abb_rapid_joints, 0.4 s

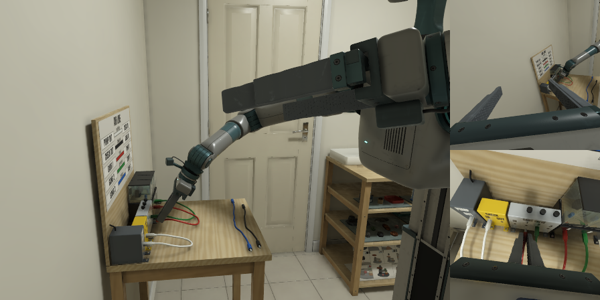R joints 66 52 -89 100 -139 56 64, 709 -329 906, 55 -1 -84, -1 -100 0, 11. L joints 28 43 26 136 -90 84 -6, 513 299 1349, 69 -68 -23, -72 -68 -16, 128. Torso joints 830. Base. Camera 613 656 1380, -13 -96 -23, -99 13 0
T_ROB_R: MoveAbsJ [65.7,51.6,-89.5,99.6,-139.4,56.2,64.1], vmax, fine, tool0;
T_ROB_R: g_MoveTo 10.8;
T_ROB_L: MoveAbsJ [28.1,43.3,26.1,136.3,-89.9,83.7,-6.5], vmax, fine, tool0;
T_ROB_L: g_MoveTo 128.0;
Set_torso [829.8];
Set_base [0.0,0.0,0.0];

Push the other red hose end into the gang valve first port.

T_ROB_R: MoveAbsJ [65.8,51.4,-89.5,98.8,-139.1,55.8,63.7], vmax, fine, tool0;
T_ROB_R: g_MoveTo 0.0;
Set_base [-0.2,0.1,0.0];
